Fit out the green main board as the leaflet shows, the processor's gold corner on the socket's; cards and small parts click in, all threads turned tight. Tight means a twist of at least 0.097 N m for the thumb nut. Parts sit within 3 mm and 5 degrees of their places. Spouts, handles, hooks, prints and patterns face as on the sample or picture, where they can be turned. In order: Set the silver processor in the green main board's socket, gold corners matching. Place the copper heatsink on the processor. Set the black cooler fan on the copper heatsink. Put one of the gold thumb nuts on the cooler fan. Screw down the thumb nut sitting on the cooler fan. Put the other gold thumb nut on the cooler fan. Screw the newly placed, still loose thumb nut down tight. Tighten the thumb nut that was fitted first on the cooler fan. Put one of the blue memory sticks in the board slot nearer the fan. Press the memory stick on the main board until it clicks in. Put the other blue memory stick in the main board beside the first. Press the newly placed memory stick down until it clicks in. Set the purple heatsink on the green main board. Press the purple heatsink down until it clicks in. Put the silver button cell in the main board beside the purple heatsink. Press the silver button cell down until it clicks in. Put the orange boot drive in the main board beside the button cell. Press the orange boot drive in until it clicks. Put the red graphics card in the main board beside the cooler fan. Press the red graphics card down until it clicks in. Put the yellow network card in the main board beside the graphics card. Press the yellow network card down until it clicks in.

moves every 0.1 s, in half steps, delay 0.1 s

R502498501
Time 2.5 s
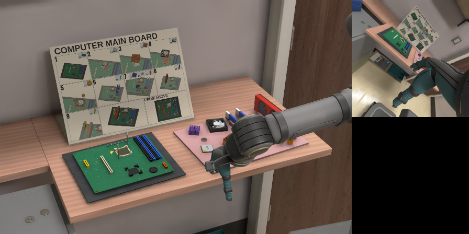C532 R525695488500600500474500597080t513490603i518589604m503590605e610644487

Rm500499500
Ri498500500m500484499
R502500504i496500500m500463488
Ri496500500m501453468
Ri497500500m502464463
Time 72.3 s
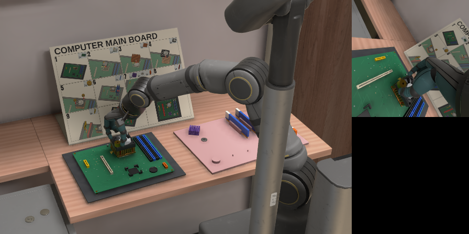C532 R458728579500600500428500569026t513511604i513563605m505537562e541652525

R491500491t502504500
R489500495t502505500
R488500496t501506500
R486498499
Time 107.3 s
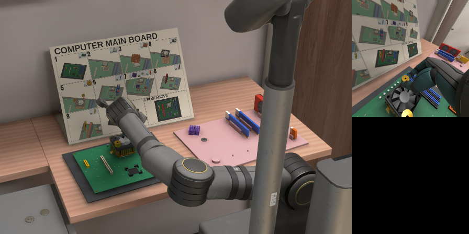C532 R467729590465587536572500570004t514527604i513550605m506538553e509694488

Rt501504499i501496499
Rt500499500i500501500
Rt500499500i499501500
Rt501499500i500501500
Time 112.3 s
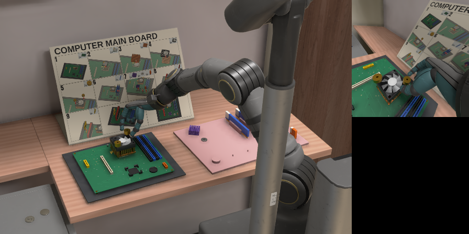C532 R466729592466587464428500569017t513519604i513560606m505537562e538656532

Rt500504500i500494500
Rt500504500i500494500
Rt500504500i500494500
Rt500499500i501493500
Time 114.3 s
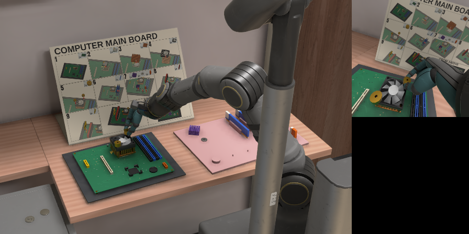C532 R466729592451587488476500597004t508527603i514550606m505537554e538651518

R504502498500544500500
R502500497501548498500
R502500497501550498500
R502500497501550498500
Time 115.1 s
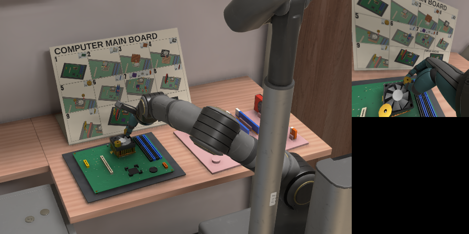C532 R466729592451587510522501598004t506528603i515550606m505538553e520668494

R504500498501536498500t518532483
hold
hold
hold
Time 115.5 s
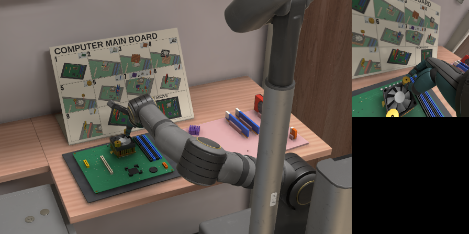C532 R466728592455587521542500591003t507528603i514550606m505538553e514681487

hold
Rt514525489i504473486
Rt506509498i501490497
Rt500499500i500501500
Rt500499500
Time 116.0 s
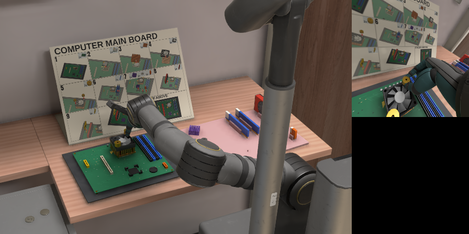C532 R466728591455587521543500590004t507528603i514551606m505538553e514681487

Rt501498500i500501500
Rt502498500i500501499
Rt503494500i500506499m500500501
Rt505488502i499511499m500499505
Rt506488502
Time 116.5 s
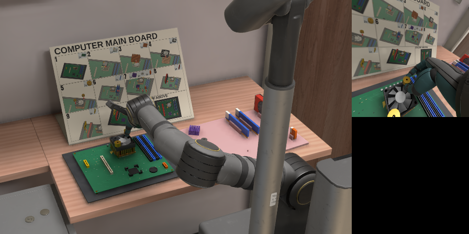C532 R466729591455587521543500590009t507525602i514554606m505538553e514681487

Rt504495501i499505500m500500505
Ri499500500m500500505
hold
Rm500499503
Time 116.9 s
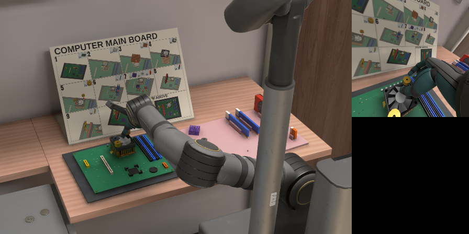C532 R466729592455587521543500590022t512515604i513563605m505537559e514681487

hold
Rm500500501
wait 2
R502488501500498500500
R502476501500494500500
R500470500500480500500
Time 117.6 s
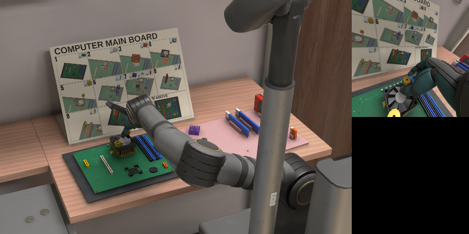C532 R466728592455587521543500590021t512516604i513562605m505537562e514681487

R500472500500466500500
R498478499499454502500
R500482497499450502500
R499486494499448502500
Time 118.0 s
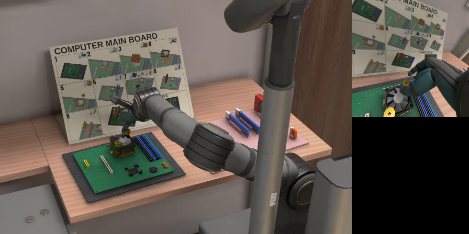C532 R466724591452587512525500597021t512516604i513562605m505537562e518672490

R498490493500448500500
R497492490500448500500
R495494489500448500500
R494494488500448500500
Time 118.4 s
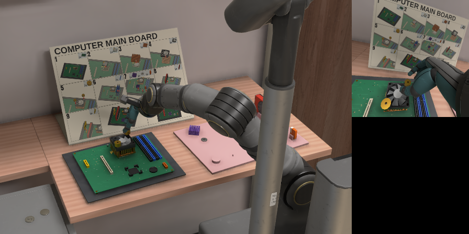C532 R465723589450587500500500600021t512516604i513562605m505537562e529657500

R494496488500448500500
R494496488500448500500
R494496488500448503500
R494494488500448503500e514498542
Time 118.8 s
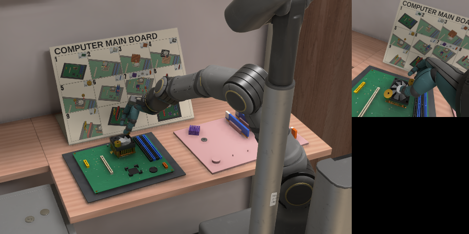C532 R464722586453587484468500595021t512516604i513562605m505537562e539650512

R494496488500446503500
R494498488500446500500
R494500488500448500500
R492500487500448500500
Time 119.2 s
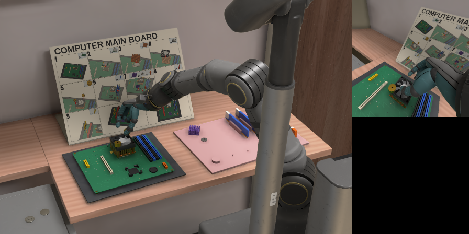C532 R463722584459587471442500581021t512516604i513562605m505537562e541650519

R492500487500448500500
R491498489499448502500
R494500488499448502500
R494500488499448502500
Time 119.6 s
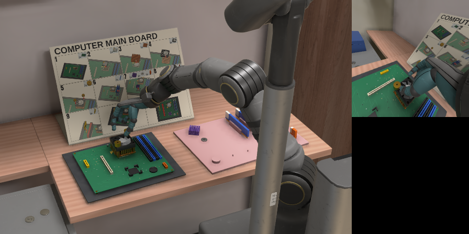C532 R462722581470587461421500561021t512516604i513562605m505537562e538653524

R492502487500448500500
R492502487500450500500
R492504487500450500500
R494506488500450500500
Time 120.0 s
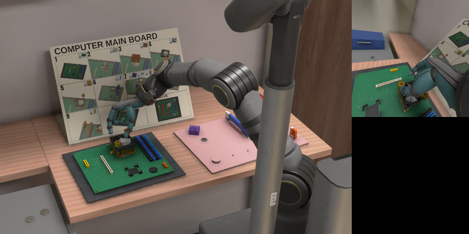C532 R461722579482587454406500535021t512516604i513562605m505537562e534658530

R494510491500448500500
R495514494499448502500
R496520495497450500500
R498526496497464500500
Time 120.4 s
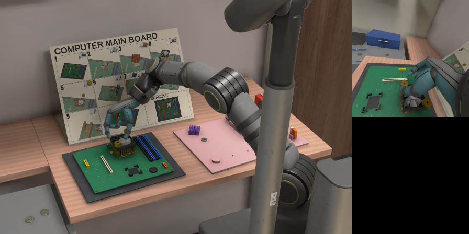C532 R460724577496587451400500507021t512516604i513562605m505537562e530664536

R501530498500478500500e480536520
R500524500500490500500
hold
hold
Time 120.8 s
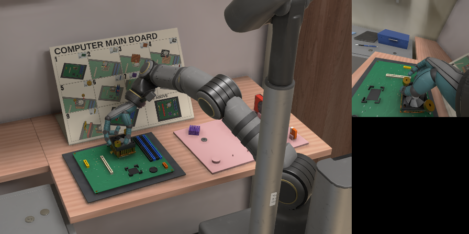C532 R460728576504587450400500493021t512516604i513562605m505537562e527671541

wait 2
Rt501504500i500495500
hold
Ri500495500
Rt500503501i500495500
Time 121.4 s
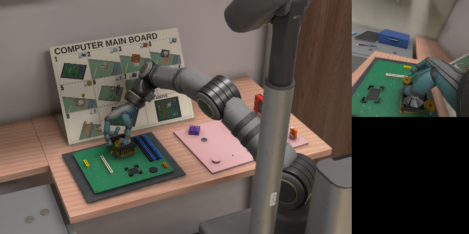C532 R460729576504587450400500493016t513518604i513559605m505537562e526672541

Rt500503500i500495500
Rt500504500i500495500
Rt500505500i500495500
Ri501495500
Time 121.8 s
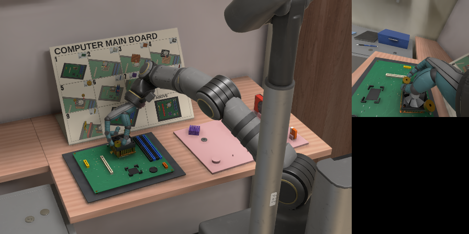C532 R460729576504587450400500493010t513522604i513553605m505537562e526672541

R502500501500504500500t499500500i500498500
R503500502500516500500t501513496i502486495m500500499
R504500501500532500500t503526489i505474487m500500497
R507498500500544500500t504534483i507467480
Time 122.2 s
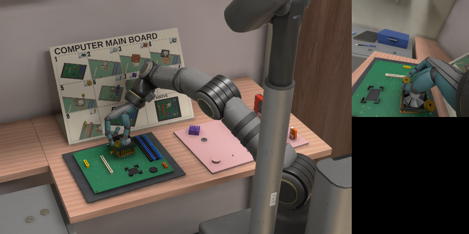C532 R459729577503587450400500495007t513524604i513551606m505537562e526671541

R507498500500550500500m500500497
R506498499500550500500t505534483i507467480m500500497
R506498499500550500500
R506498499500550500500t507534483m500500497
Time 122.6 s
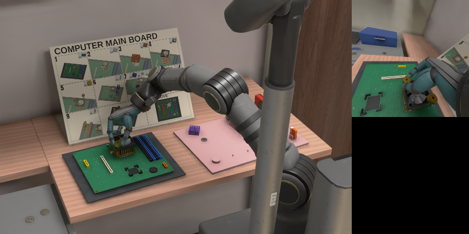C532 R460729576489586451402500521005t511526604i514550605m505537558e530663534

R506498499500550500500
R506498499500550500500
R506498499500548500500t508534483m500500498e521470458
R504500501500534500500
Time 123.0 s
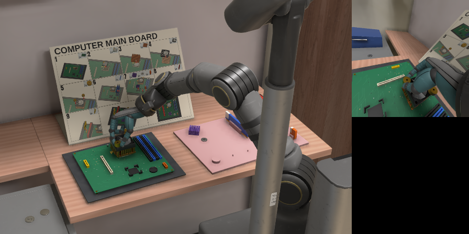C532 R460729576476586456412500547005t510526604i514550605m505537556e534657528

R503500500
Rt509534483m500501498
hold
hold
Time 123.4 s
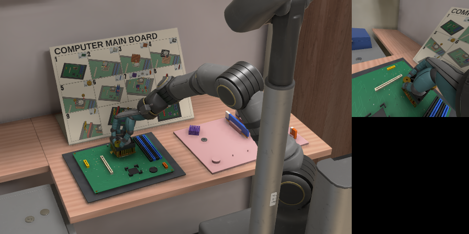C532 R460729576470586460420500560005t511526604i514550605m506537554e536654524

hold
R503498500500516500500
R503498500500532500500
R504498498500546500500
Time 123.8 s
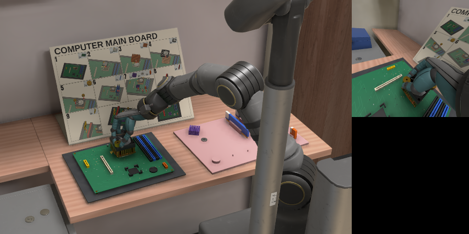C532 R460729577469586460421500561005t512526604i514550605m506538553e536654524

R504498498500550500500
R505498496501552498500
R505498496501552498500
R505500496501552498500
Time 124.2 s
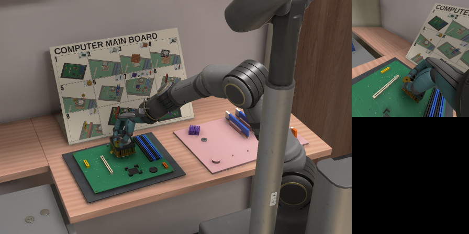C532 R460729576460586469439500579005t512526604i514550605m506538553e540651519

R504500495500550500500
R502502497500550500500
R502502497500550500500
R502502497500552500500t510533482
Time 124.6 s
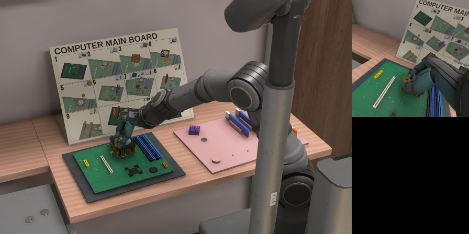C532 R461729576454587480461500592005t511526604i514550605m506538553e541649513

R502500497502550501500e431556380
R501498498503536500500
R500496500503520500500
R500498500
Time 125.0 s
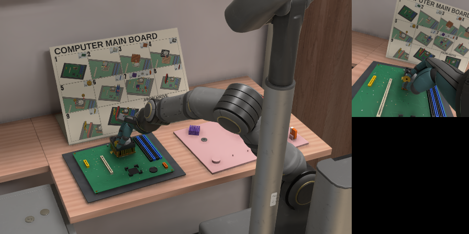C532 R461729576450587495490500599005t513526604i514551606m506538553e532656497

hold
hold
hold
R502500501500514500500
R503500500499526502500
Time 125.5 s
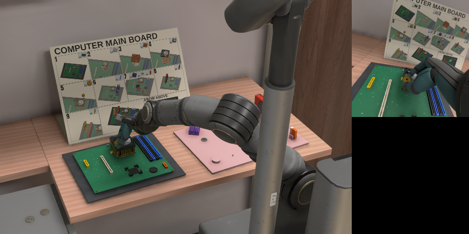C532 R461729576450587497493500600005t512527604i514551606m506538553e531658494

R501498498500538500500
R501498498500540500500
R501498498500542500500
R501498498500542500500
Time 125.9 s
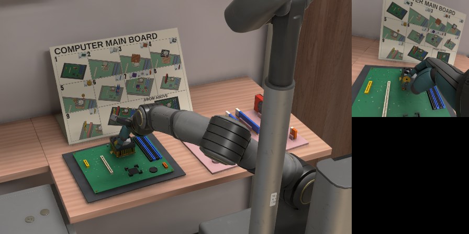C532 R461729576450587504509500600005t512526604i514551606m506538553e524667484

R501498498500542500500
R501498498500540500500
R501500498502528501500t511533483i507466480
hold
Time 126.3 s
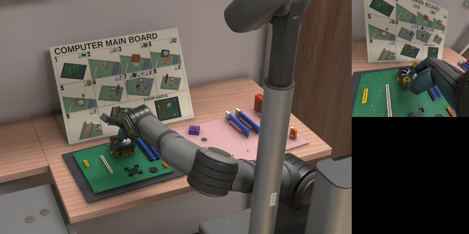C532 R461729576453587515531500595005t511527604i514551606m506538553e519681477

R502498501500506500500
hold
hold
hold
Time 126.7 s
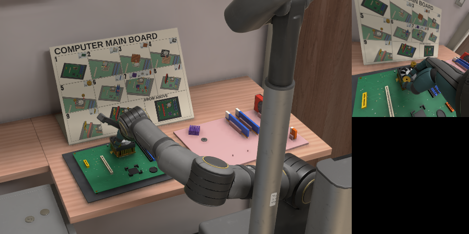C532 R461729575454587519537500593005t512526604i513551606m506538553e518684476

R502498501500514500500
R500498500500528500500
R500500500500540500500
R497500500500542500500
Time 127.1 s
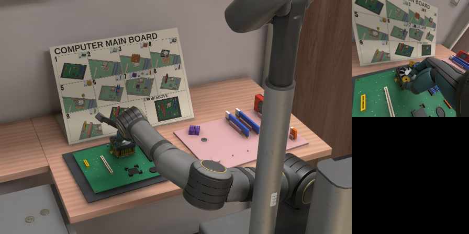C532 R461729575455587521542500591005t512526604i513550606m506538553e517686476

R497500500500530500500
R499500502500518500500
hold
hold
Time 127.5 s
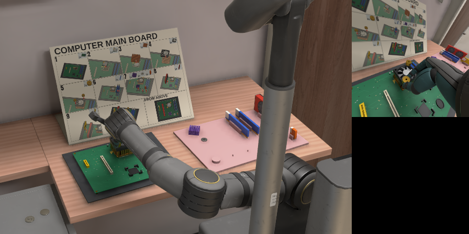C532 R461729575460587529558499581005t511527604i513550606m506538553e514693477

Rt513533483i508467480
hold
Rt507518493i503481492
Rt499500500i501500500
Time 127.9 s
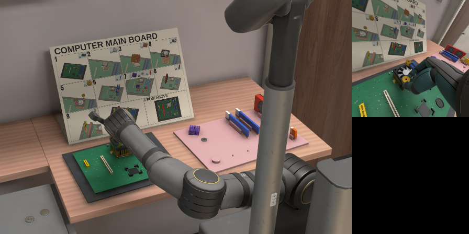C532 R461729575460587530559499581005t511527604i513550606m506538553e514693477

Rt499499500i499501500
Rt500499500i498501500
Rt501498500i498501500
Rt501498500i499502500
Rt502492500i499508499m500499504
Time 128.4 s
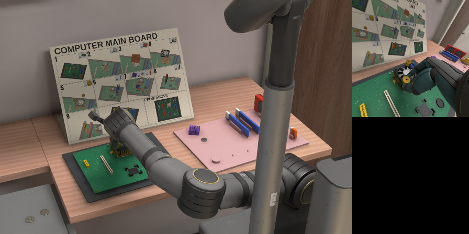C532 R461729575460587530559500581009t510524604i513553606m506538553e514693477

Rt503489500i500509499m500499503
Rt502494500m500499506
Rt501498501i500503500m500499506
Rt500501501m500500505
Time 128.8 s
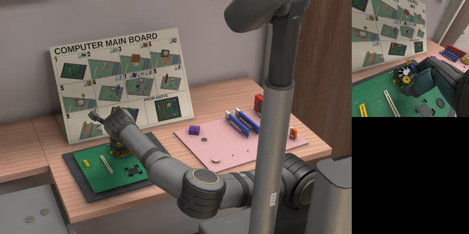C532 R461729575460587530559500581021t512515604i513561605m506537556e514693477

Rm500500503
hold
Rm500500501
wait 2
R502498504499486502500
R502498504499470502500
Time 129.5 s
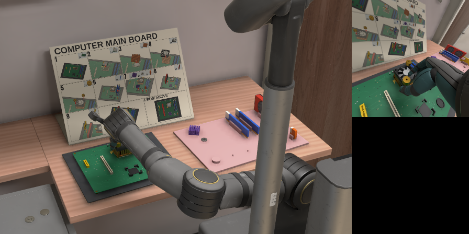C532 R461729575460587530559500581020t512516605i513562605m506536562e514693477

R504498505499458502500
R502500504500452500500
R502500504500452500500e525434506
R502500504500452500500
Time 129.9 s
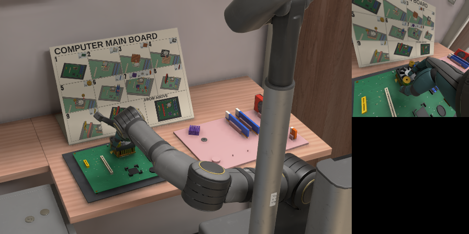C532 R461728576455587521543500590020t512516605i513562605m506536562e517686476

R501498506500452500500
R502500507500452500500
R502500507500452500500
R504500505500452500500
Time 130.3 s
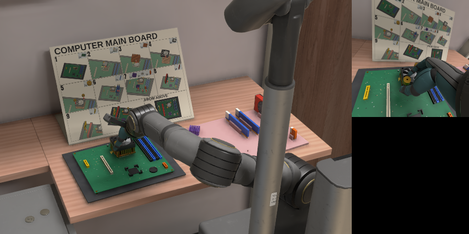C532 R460729576451587508517500599020t512516605i513562605m506536562e522673480

R502500504500452500500
R501500506500452500500
R499500504499452502500
R499498504499450502500
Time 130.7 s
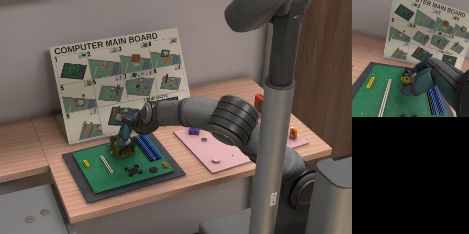C532 R461729576451587495490500600020t512516605i513562605m506536562e531656495

R498496503500450500500
R498496503500450500500
R496496505500452500500
R499496504499454502500
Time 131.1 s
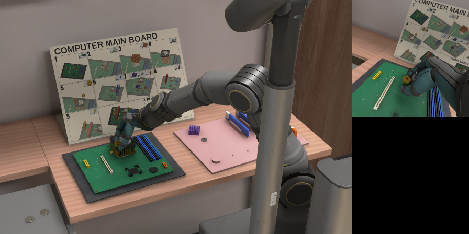C532 R461729576454587482464500593020t512516605i513562605m506536562e541649513

R499498504499468502500
R500498503499482502500
R502500501
R502500501500498500500
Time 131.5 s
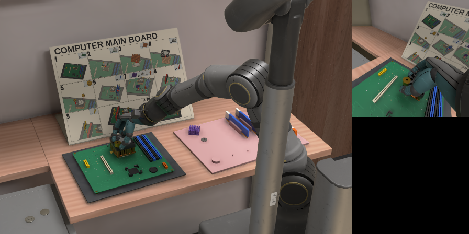C532 R460728576458587473446500584020t512516605i513562605m506536562e541650518

hold
R502500501
Rt500506500i500495500
R503500502
Rt500506500i500494500
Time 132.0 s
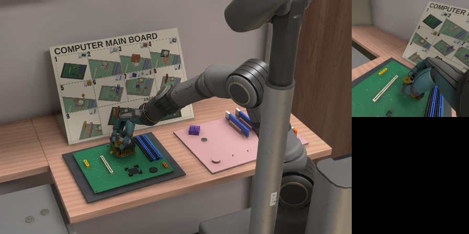C532 R460729576458587472445500584017t512519605i513560606m506536562e541650518

Rt500505500i500494500
Rt500505500i500494500
Rt500505500i500494500
Rt500500499i500494500
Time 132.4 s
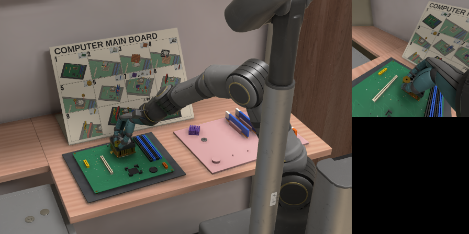C532 R461729576458587472445500584008t512524605i513553606m506536562e541650518

Rt501509497i501492497
R500500503500502500500t502523492i504479491m500500498
R502500501500516500500t505534484i507469482m500500497
R503500500500532500500t505536481i507468480
R502500497500544500500t505536481i506468481m500500497
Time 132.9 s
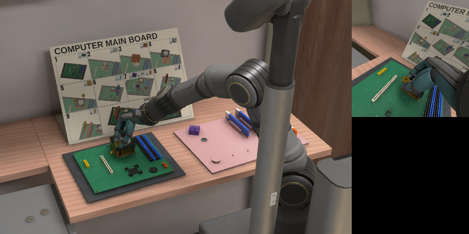C532 R461729577458587473447500585005t512526604i514550605m506536560e541650518

R501500496500550500500
R501502496500550500500t508535482m500500497
R502502497500552500500i507468480
R501502498501552498500e428556375
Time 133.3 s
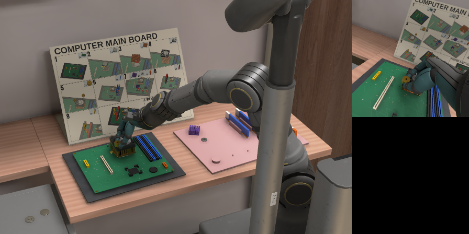C532 R461729576453587484470501595003t509528604i514550605m506537557e540649511

R500500497503550500500m500500498
R500498497503536500500
R494496498
Rt513531483i507470482m500501498
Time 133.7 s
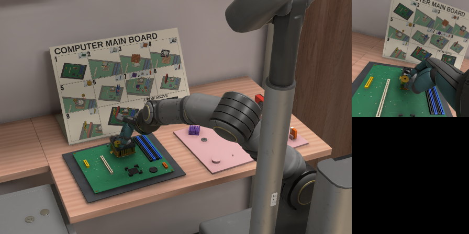C532 R462729576451587498496500600000t507530603i513548604m506537555e530658493

hold
hold
R500500503500500500500
hold
